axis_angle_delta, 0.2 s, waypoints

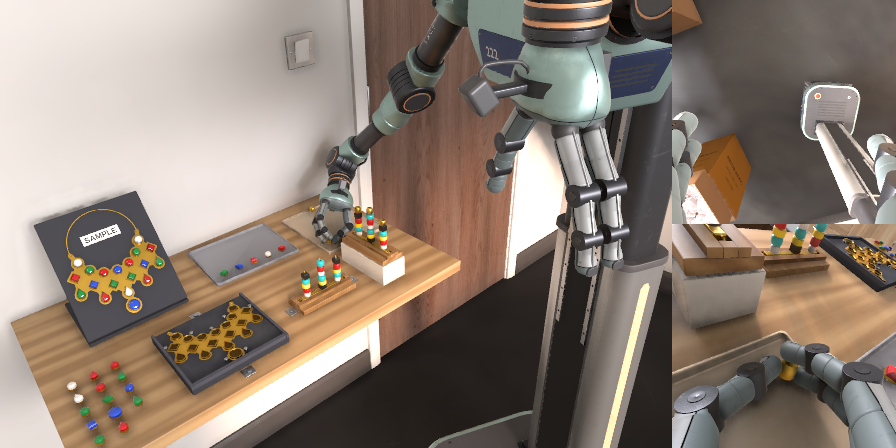R 341 -422 21, 40 77 -50, 90 -25 35, 3, tips 0 -10 145, 12 5 146, -12 15 147. L 349 384 496, 0 0 -100, 0 -100 0, 126, tips 0 75 145, 12 -74 147, -12 -74 147. Base. Camera 630 745 739, -22 -84 -49, -95 29 -8

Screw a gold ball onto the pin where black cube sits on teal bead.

right position: 0.1 0.1 0.1; rotation: -0.57 0.81 0.11 0.4; gripper: 0.0; thumb: 0.0 0.2 -0.1; index: 0.0 0.1 0.0; middle: 0.0 -0.6 -0.2
left position: 0.0 0.0 0.0
base: 0.0 0.0 0.0
